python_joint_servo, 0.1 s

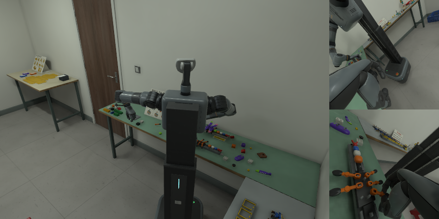R joints 52 35 -90 86 -89 85 47, 293 -75 814, 0 -1 -100, -97 -23 0, 0, tips 17 33 108, 24 50 108, 6 45 63, -14 43 56. L joints 33 82 -53 72 121 -94 -134, 396 522 923, -2 -2 -100, 59 81 -2, 13, tips 17 -26 108, 26 -67 109, 6 -44 74, -13 -40 67. Torso joints 757. Base. Camera -1152 -83 1889, 87 16 -46, 18 -98 0
right.servo_j([0.912, 0.613, -1.564, 1.499, -1.561, 1.476, 0.827])
right.gripper.move(0.000)
right.move_thumb(0.017, 0.033, 0.108)
right.move_index(0.024, 0.050, 0.108)
right.move_middle(0.006, 0.045, 0.063)
right.move_ring(-0.014, 0.043, 0.056)
left.servo_j([0.573, 1.426, -0.928, 1.260, 2.108, -1.645, -2.347])
left.gripper.move(0.013)
left.move_thumb(0.017, -0.026, 0.108)
left.move_index(0.026, -0.067, 0.109)
left.move_middle(0.006, -0.044, 0.074)
left.move_ring(-0.013, -0.040, 0.067)
torso.move(0.757)
base.move(0.000, 0.000, 0.000)

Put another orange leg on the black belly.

right.servo_j([0.914, 0.615, -1.562, 1.504, -1.558, 1.478, 0.828])
right.move_thumb(0.020, 0.040, 0.105)
right.move_index(0.023, 0.042, 0.103)
right.move_ring(-0.013, 0.042, 0.056)
left.gripper.move(0.014)
left.move_thumb(0.017, -0.025, 0.108)
left.move_index(0.025, -0.067, 0.108)
